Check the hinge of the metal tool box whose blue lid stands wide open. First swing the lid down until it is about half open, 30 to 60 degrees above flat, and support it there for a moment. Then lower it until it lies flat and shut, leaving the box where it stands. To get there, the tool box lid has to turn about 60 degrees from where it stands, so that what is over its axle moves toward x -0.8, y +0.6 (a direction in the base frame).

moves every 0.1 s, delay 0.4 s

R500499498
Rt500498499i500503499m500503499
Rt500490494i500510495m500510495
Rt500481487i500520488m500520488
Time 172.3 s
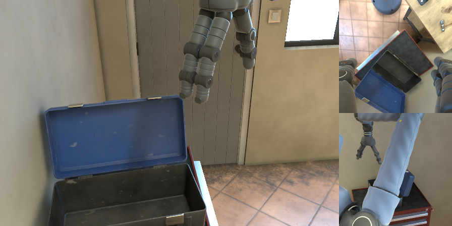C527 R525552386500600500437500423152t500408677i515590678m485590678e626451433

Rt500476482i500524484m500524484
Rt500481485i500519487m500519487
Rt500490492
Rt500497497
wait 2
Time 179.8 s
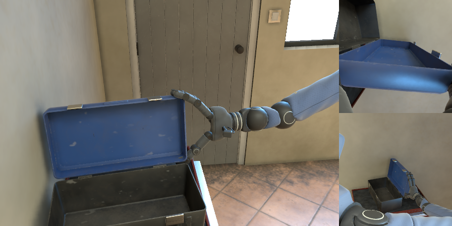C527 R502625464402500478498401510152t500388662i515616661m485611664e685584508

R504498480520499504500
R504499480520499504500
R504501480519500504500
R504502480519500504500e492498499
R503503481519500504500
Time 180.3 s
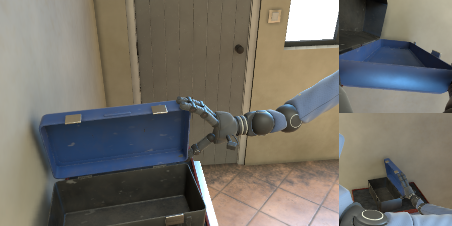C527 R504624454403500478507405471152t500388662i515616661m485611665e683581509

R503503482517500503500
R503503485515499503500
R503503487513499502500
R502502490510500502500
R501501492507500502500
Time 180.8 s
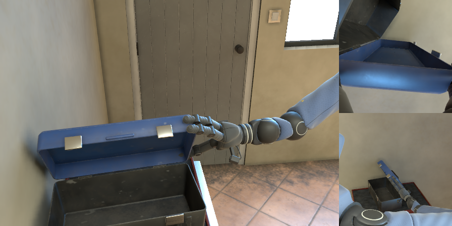C527 R506626445402500478513419443152t500388662i515616662m485610665e680580509

hold
hold
hold
hold
hold
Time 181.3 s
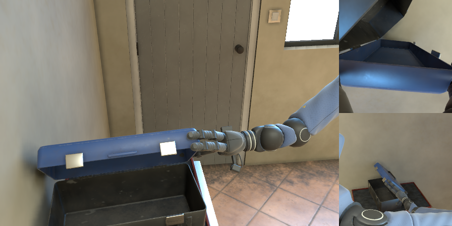C527 R507629441402500478516432429152t500387662i515615662m485610665e678581508

hold
hold
hold
Ri500483510
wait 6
R501499496503499501500
R501500494506499501500e496497500
R501502491509500502500e495498500
R502504489512500503500
R502507488515499503500
R502509487517499503500
R503510487518499504500
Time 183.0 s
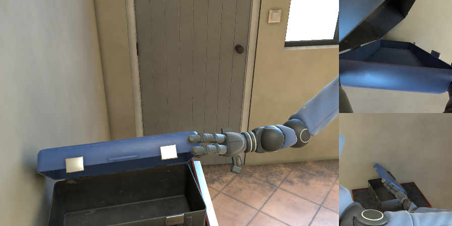C527 R508629440402500478517436425152t500387662i515615662m485610665e677580508

R503509487519499504500e491503497
R502510489518499503500e490501497
R501509490517499503500t500526514i500484510e490502497
R502510492515499503500e492504497
R502509493514499503500e492503497
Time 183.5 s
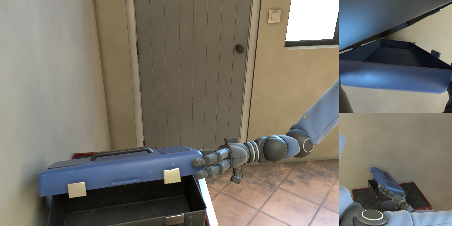C527 R509635434402500478520460411152t500387662i515615662m485610665e673582507

R501507494512499502500
R501507494511499502500
R500505495509499502500
R500504496508499501500
R500503497507498501500
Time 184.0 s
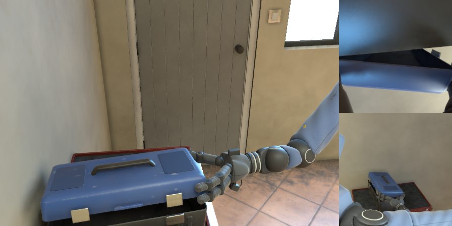C527 R510641431402500479521487403152t500387662i515616662m485610665e669584505

R500502497506498501500
R500501497504499501500
R501500497504499500500
hold
hold
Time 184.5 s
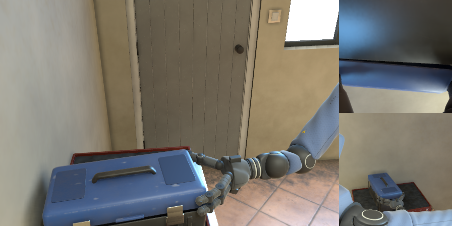C527 R510645430402500479521501402152t500387662i515616662m485610665e667585504

R501499499t500519510i500488507m500487507
R502499499t500506504i500496503m500496503
R503498499t500499499i500501499m500501499
R505497499t500498498i500501500m500502499
R510498500t500497497m500503498
R517499502t500496496m500504497e512496504
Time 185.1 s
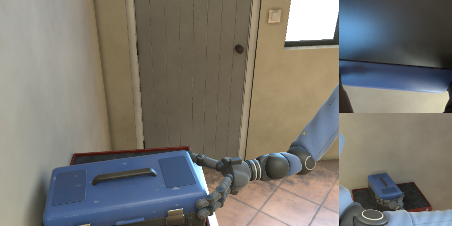C527 R510646430402500479521504402152t500387662i515616662m485610665e667586504

R527496504m500506497e521493507
R536490505t500497497i500501499e532492509
R545485507e543488511
R550480508
R548477507e559493508
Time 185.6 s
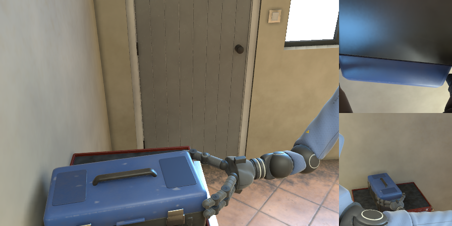C527 R514646431402500478522505403152t500384659i515618661m485614662e670585505

R540477506e555495505
R524485503
R508493500500499501500
hold
R498499499
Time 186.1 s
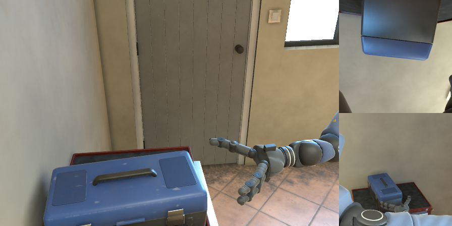C527 R537638436402501478522505403152t500381656i515619660m485619660e693579511

hold
hold
R502498498
hold
hold
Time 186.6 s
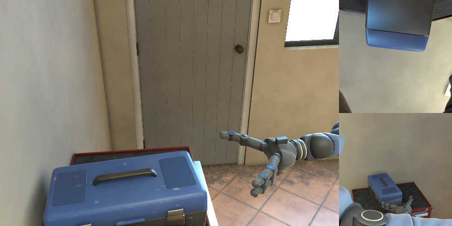C527 R543634437403500478522505403152t500381656i515619660m485619660e701578512

hold
hold
hold
hold
hold
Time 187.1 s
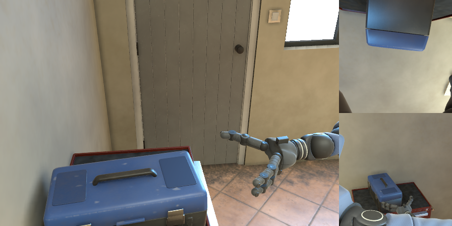C527 R543634437403500478522505403152t500381656i515619660m485619660e701578512

hold
hold
hold
hold
hold
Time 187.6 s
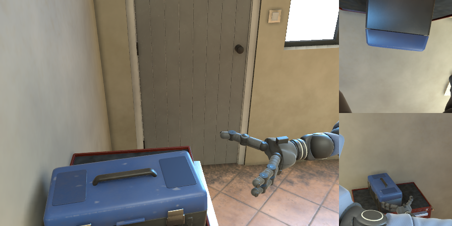C527 R543634437403500478522505403152t500381656i515619660m485619660e701578512

hold
hold
hold
hold
hold
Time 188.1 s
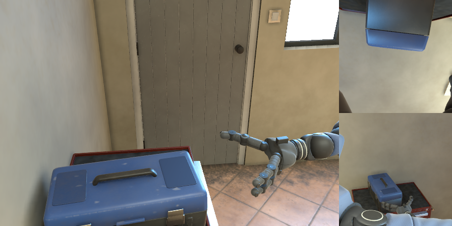C527 R543634437403500478522505403152t500381656i515619660m485619660e701578512

done
